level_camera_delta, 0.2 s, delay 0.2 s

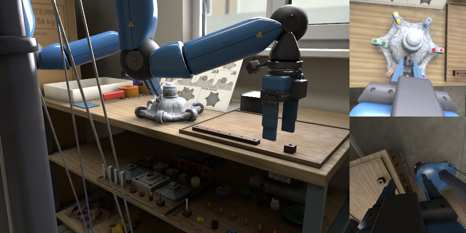R 229 197 619, 0 100 0, -74 0 -67, 71. L -72 188 1087, 35 89 30, 65 0 -76, 24. Base. Camera 296, 0 25 97, 100 1 0

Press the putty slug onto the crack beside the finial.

R500500500 L500500500500500500476
